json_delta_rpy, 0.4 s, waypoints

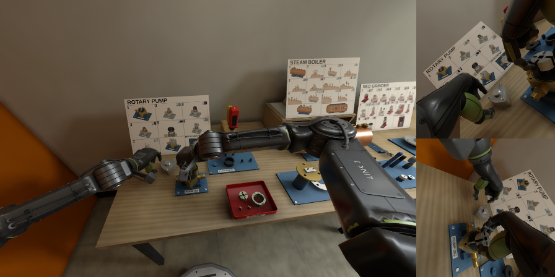R 457 16 107, 10 -8 -99, 68 74 1, 27, tips 16 24 125, 24 67 125, 6 67 125, -10 43 56, -22 42 51. L 515 153 88, 32 -12 -94, -88 33 -34, 23, tips 14 -20 125, 15 -74 125, 7 -44 74, -10 -40 66, -21 -39 60. Base. Head -8 40. Camera 107 -10 560, 76 -11 -65, -14 -99 0

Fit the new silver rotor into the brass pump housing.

{"right": {"position": {"x": -0.4, "y": 0.5, "z": -13.4}, "grip": 0.14, "thumb": {"thumb_x": 1.1, "thumb_y": 8.9, "thumb_z": -1.6}, "index": {"index_x": -1.3, "index_y": -4.2, "index_z": -0.9}, "middle": {"middle_x": -0.1, "middle_y": -4.3, "middle_z": -1.3}, "ring": {"ring_x": -0.1, "ring_y": 0.3, "ring_z": -0.2}, "little": {"little_x": 1.1, "little_y": -1.8, "little_z": 1.6}}, "left": {"position": {"x": -0.7, "y": 0.2, "z": 0.5}, "thumb": {"thumb_x": 0.2, "thumb_y": 0.1, "thumb_z": 0.0}, "middle": {"middle_x": 0.0, "middle_y": 0.1, "middle_z": 0.0}, "little": {"little_x": 0.3, "little_y": 0.1, "little_z": -0.4}}, "base": {"forward": 0.4, "left": 0.1, "turn_left": 0.0}}
